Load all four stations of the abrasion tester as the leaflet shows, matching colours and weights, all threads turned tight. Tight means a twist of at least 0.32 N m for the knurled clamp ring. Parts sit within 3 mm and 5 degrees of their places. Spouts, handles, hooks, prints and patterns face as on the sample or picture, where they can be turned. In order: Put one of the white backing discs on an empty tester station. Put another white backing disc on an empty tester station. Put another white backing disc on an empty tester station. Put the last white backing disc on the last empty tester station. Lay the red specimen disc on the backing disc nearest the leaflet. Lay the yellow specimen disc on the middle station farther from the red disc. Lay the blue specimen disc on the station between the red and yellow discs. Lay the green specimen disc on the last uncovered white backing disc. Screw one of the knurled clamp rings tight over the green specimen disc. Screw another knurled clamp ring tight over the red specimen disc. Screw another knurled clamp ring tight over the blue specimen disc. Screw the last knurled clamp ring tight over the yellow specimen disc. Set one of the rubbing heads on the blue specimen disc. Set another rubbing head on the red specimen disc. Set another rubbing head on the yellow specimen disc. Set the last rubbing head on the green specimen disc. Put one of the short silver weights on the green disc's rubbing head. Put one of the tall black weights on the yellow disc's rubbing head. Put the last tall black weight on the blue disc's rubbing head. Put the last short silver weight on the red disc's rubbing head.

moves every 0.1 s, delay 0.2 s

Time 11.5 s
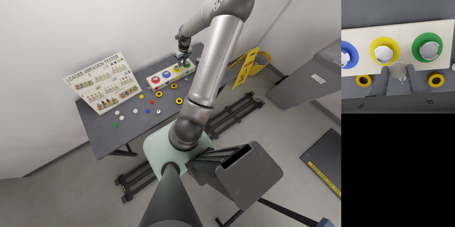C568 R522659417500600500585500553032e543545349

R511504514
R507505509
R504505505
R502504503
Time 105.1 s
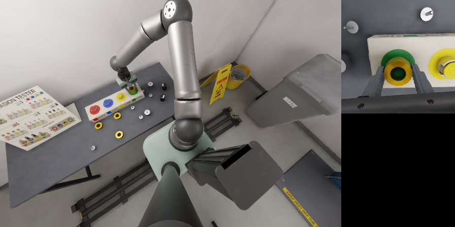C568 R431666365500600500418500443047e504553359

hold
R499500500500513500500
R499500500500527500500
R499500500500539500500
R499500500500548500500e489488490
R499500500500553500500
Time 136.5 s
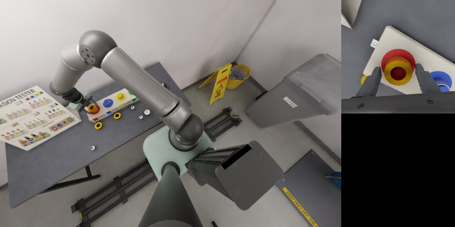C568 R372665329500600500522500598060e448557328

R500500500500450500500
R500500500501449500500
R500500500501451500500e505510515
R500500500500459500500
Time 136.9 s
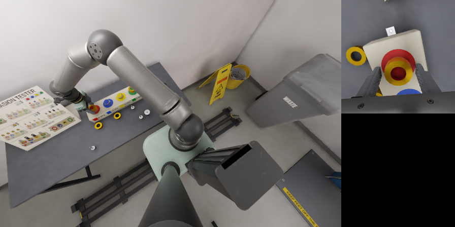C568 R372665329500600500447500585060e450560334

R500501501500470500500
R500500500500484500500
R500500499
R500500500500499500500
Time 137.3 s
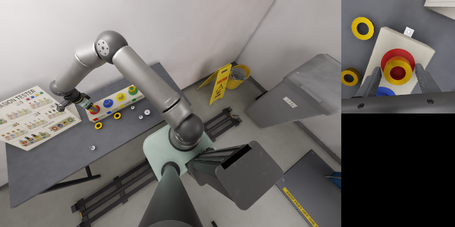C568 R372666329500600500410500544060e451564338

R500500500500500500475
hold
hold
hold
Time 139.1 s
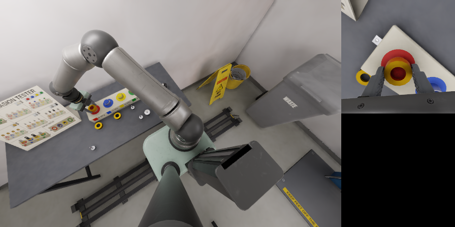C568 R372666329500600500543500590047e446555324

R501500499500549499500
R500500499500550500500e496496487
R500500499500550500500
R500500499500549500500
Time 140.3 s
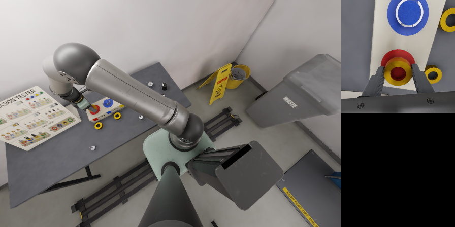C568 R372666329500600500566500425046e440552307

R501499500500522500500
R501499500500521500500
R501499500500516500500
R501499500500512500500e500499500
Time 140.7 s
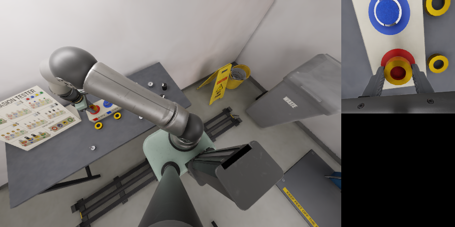C568 R372666329500600500543500410046e439552304

R500500500500497500500
hold
hold
hold
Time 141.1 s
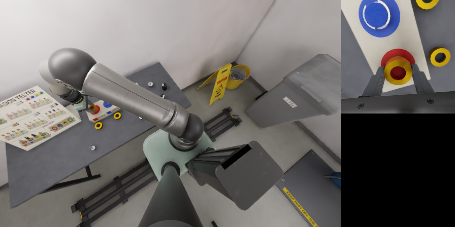C568 R371666329500600500532500405046e439552304

hold
R500500500500497500514
hold
hold
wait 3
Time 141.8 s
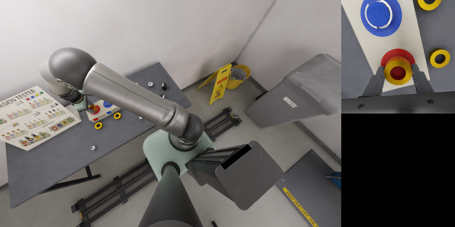C568 R371666329500600500533500406060e439552304

R500496500
R500487499500497500500
R501480497500490500500
R502481492500476500500
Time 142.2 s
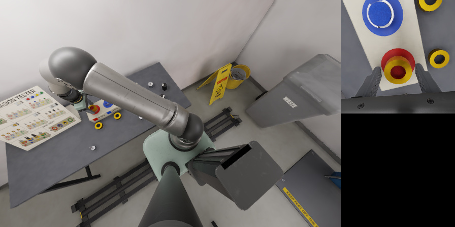C568 R371663328500600500536500407060e440551304

R504488486500464500500
R505496482500458500500
R505502480500456500500
R504506480500456500500
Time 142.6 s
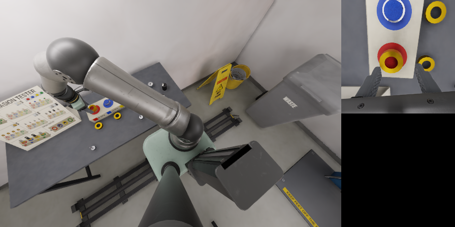C568 R373658324500600500570500429060e443546304

R504508481500456500500
R504510481500456499500
R505512482500456499500
R504513483500456500500
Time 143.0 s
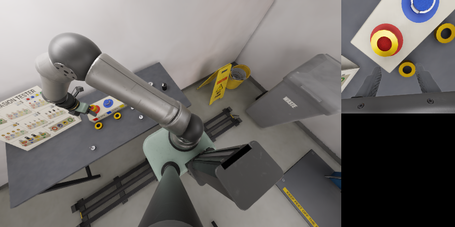C568 R374660315500600500599500489060e445545306

R504512485500458500500
R503511487500463500500
R503510489500470500500
R502509492500478500500
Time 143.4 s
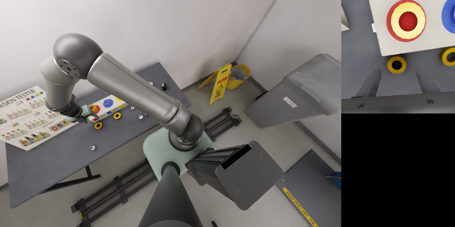C568 R376666307500600500582500557060e444548309

R501507495500484500500
R501506496500489500500
R501506496499493500500
R501506498
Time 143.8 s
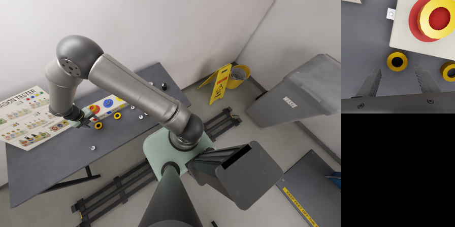C568 R377670305500600500563500577060e443550311

R500504500500499500500
hold
R500500499
hold
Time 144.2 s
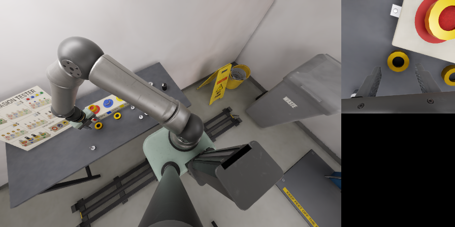C568 R377672304500600500561500579060e443551311

R500500500
R500504501
R500513501500501500500
R500520500
R500521500500501500500
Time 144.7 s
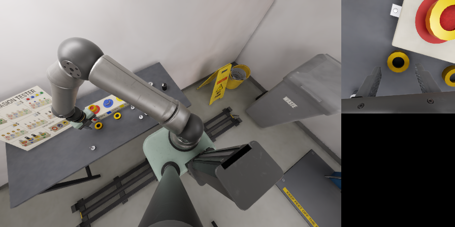C568 R377674304500600500561500579060e442552311

R500517501
R500512501
R500508500
R500506499
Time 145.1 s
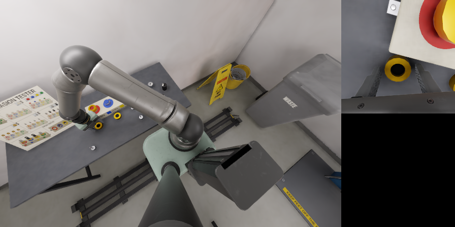C568 R377682304500600500562500578060e439557311

R500505499500500500475e499504503
R500502500
hold
hold
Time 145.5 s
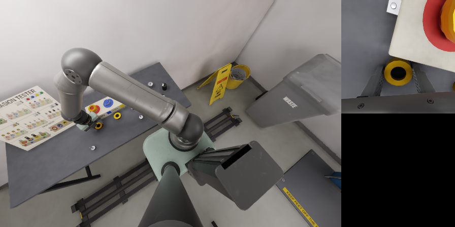C568 R377684304500600500562500579047e438558312

R500496500
R500485500
R500474501500495500500
R501466503500484500500
R502466506500473500500
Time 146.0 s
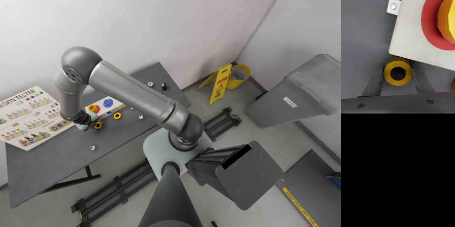C568 R377679304500600500561500579047e440554312

R504473509500463500500
R505481511500456500500
R505485514500454500500
R506487516500454500500
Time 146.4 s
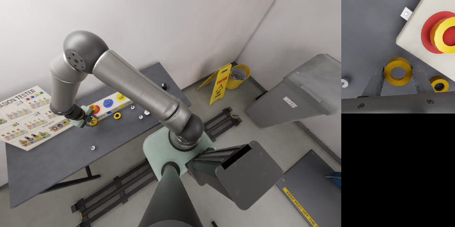C568 R379666307500600500519500598047e448549319

R506490517500454500500e515504526
R507491518500454500500
R507492519500454500500
R507493519500453500500
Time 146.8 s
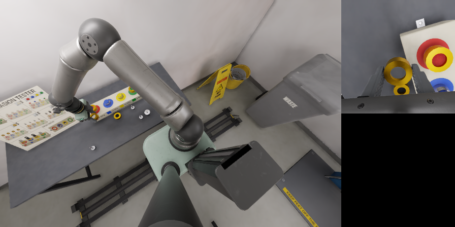C568 R381661314500600500450500587047e455550330

R507496519500453500500
R508497520500454500500
R508497520501454500500
R508498520500454500500e515512523
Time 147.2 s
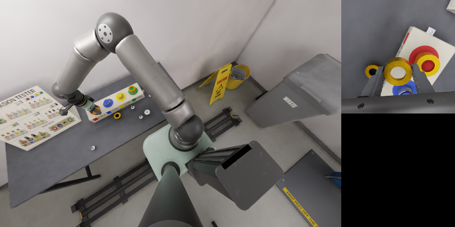C568 R384658323500600499406500533047e461553339

R507499520500454500500e515514523
R507500520500455500500e514513520
R507501517500459500500
R506501515500466500500
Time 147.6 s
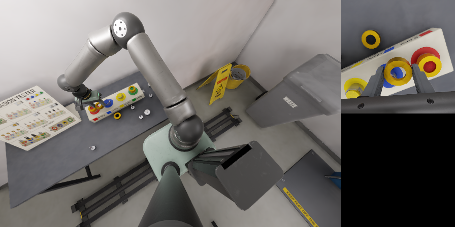C568 R388658332500600500407500464047e467558348

R505502512500474500500
R504503510500482500500
R503504509500488500500
R502504507500493500500
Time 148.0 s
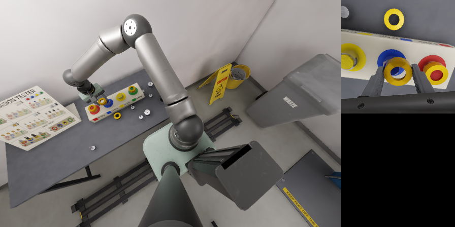C568 R391659338500600500434500425047e471562353

R502503504500497500500
R501503502
R500502501500499500500
hold
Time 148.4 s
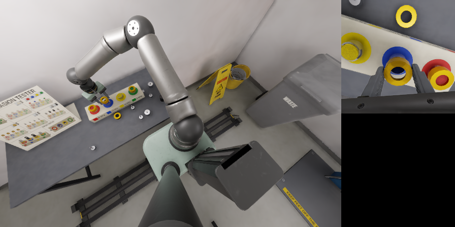C568 R391660341500600500441500419047e472563354

hold
R500502500
R500506500
R500508500500501500500
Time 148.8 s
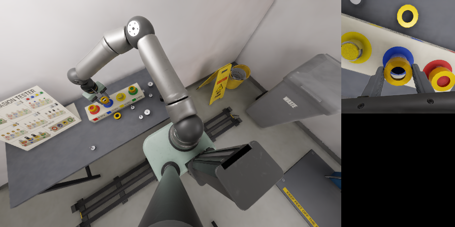C568 R391661341500600500442500419047e472563354

R500508500
R500507500
R500505500
R500503500
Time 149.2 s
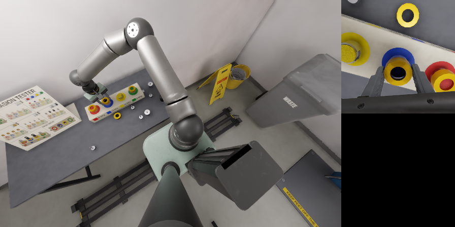C568 R391665341500600500441500419047e471565355

hold
hold
R500503500500512500500
R500503500500527500500e498497497
R500503500500540500500
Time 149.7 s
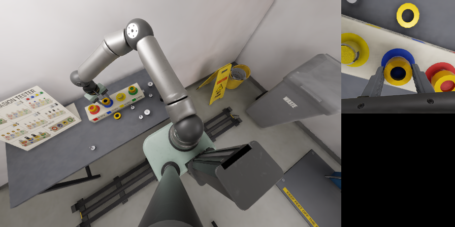C568 R391665341500600500436500423047e470564354

R500503500500550500500
R500503500500554500500
R501503500500555500500e494488488
R501503500501555500500
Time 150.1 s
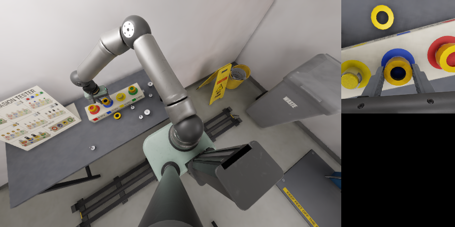C568 R391665341500600500401500483047e468560350

R501503500500555500500
R501503500500555500500
R501503500500554500500e492490486
R501503499500555500500
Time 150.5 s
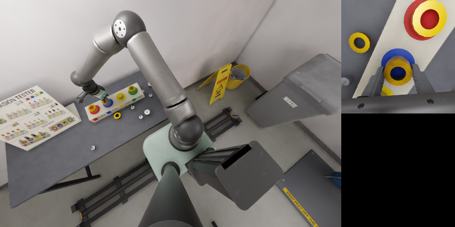C568 R392665341500600500415500553047e466555346

R501503499500555500500
R501503499500555499500
R500503499500555499500
R500503499500555500500
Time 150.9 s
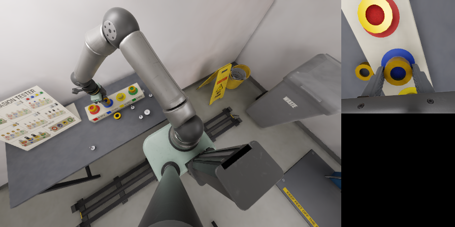C568 R392665341500600500481500598047e463550339

R500502499500554500500e492494485
R500502499500555500500
R500502499500555500500
R500502499500555500500
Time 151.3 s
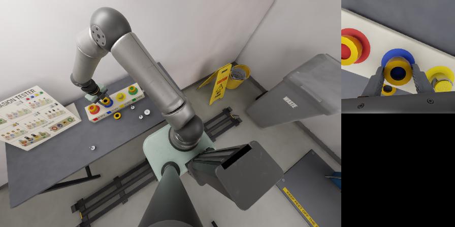C568 R392665341500600500560500580047e459546331

R500502499500555500500
R500502499499555500500
R499502499499555500500
R499502499500555500500
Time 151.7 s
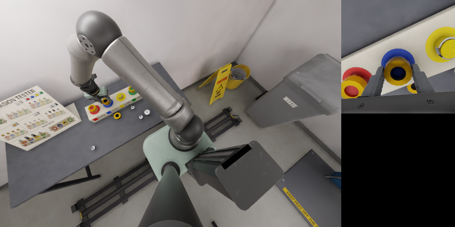C568 R392665341500600500600500499047e454544321

R499502499500555500500e492499484
R499502500500555500500
R499502500500554500500
R499502500500554500500
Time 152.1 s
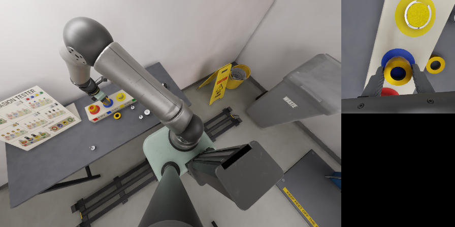C568 R391665341500600500567500426047e450543313

R499502500500553500500
R500502500500545500500
R500502500500533500513
R500502500500519500500
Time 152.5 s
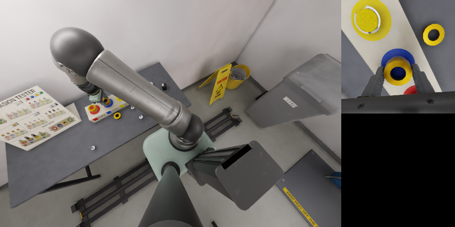C568 R391665341500600500498500400047e446543306

hold
hold
hold
hold
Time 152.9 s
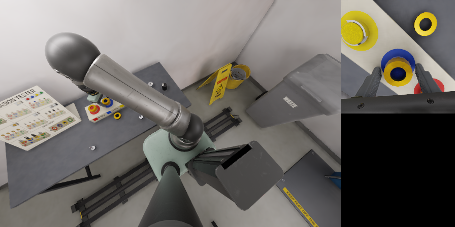C568 R391665341500600500481500402060e445544304

hold
R500500499500498500500
R500500499500487500500
R501500500500474500500
R501500501500461500500e508498517
R500500500500451500500
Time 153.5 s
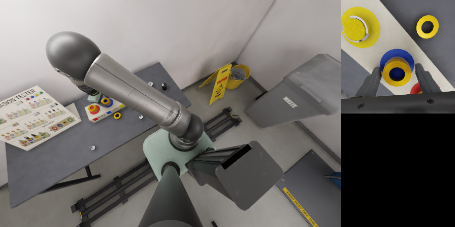C568 R392665341500600500501500400060e446543306

R500500501500447500500
R500500500500447500500
R500500500500447500500
R500500500500446500500
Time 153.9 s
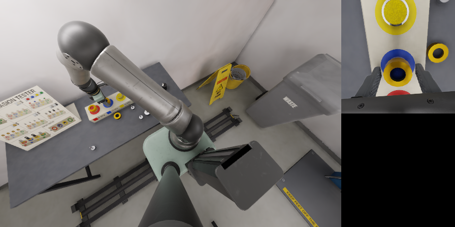C568 R392665341500600500572500430060e450543314

R500501500500446500500
R500501500500446500500e510504521
R500500500500446500500
R500499500500446500500
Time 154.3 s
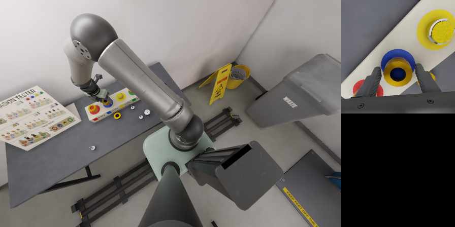C568 R392666341500600500600500506060e454544322

R500500500500447499500
R500501500500447499500
R500500500500446500500
R500500500500446500500
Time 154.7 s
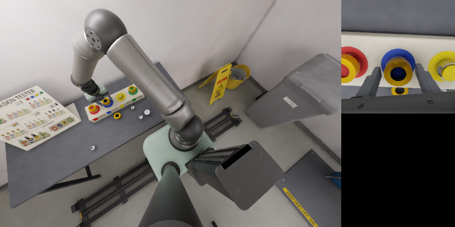C568 R392665341500600500563500577060e458546329

R500501500500446500500e510510521
R500500500500446500500
R501500500500446500500
R500500500500446500500
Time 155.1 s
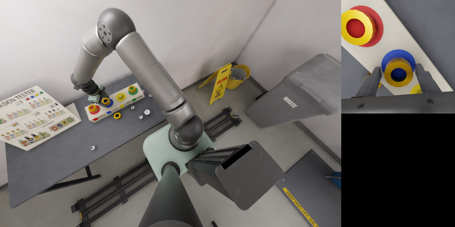C568 R392665341500600500485500599060e462550338

R500501500500447500500
R500500500500447500500
R500500500500446500500
R500500501500446500500e508515517
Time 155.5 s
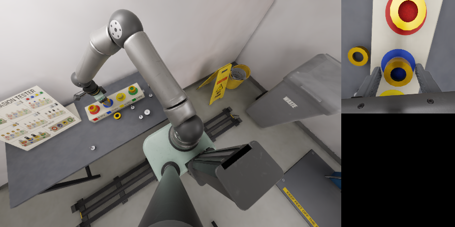C568 R392665341500600500417500556060e466554345

R500500500500446500500
R500500500500446500500
R500500500500446500500
R500501500500448500500e506514512
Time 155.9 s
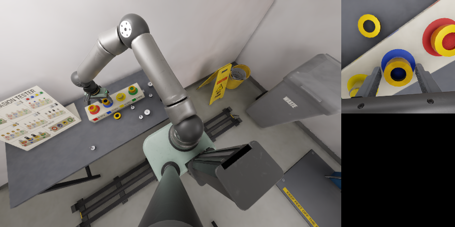C568 R392665341500600500403500477060e469560351

R500500500500457500500
R500500500500468500500
R500500499500482500500
hold
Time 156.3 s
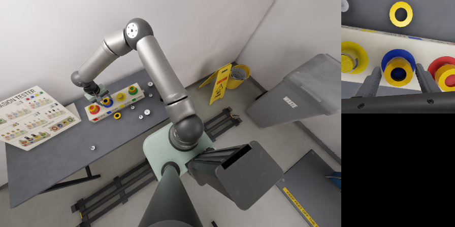C568 R392665341500600500437500422060e471565355

R500500500
R500500500500500500475
hold
hold
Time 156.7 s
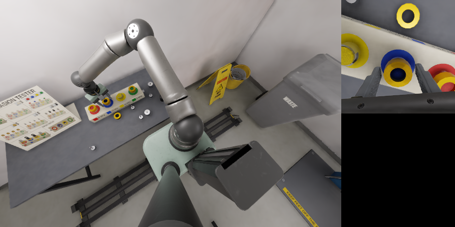C568 R392665341500600500442500419060e471566355

hold
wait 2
R500500500500513500500
R500500500500528500500e498495496
R500500500500540500500
